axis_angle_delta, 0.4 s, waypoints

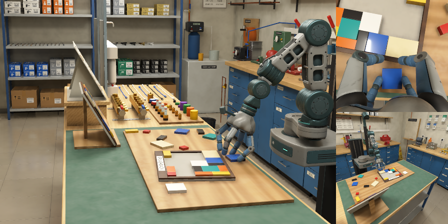R 432 130 45, 42 1 -91, -63 -72 -30, 72, tips 0 -40 156, 34 0 154, 0 51 157, -51 0 157. Base. Camera 1061 1698 563, -24 -95 -22, -97 24 1

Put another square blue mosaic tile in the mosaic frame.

position: 0.2 0.0 0.4; rotation: -0.07 -1.00 -0.03 0.7; gripper: 6.6; thumb: 0.0 -0.8 0.2; index: 1.4 0.0 0.3; middle: 0.0 -0.6 0.1; ring: 0.6 0.0 0.1
base: 0.0 0.0 0.0
